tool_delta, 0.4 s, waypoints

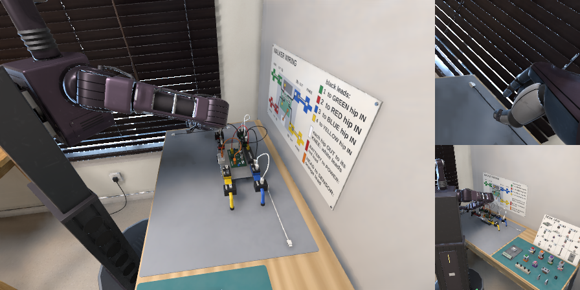R -191 544 892, -32 87 37, -42 -48 77, 14, tips 12 21 104, 13 58 106, 6 37 63, -8 34 56, -18 33 50. Base. Camera 646, -5 60 80, 100 8 0

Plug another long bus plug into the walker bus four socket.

R507539554508527546501t500500500i500500500m500500500r500500500l500500500 B500500500
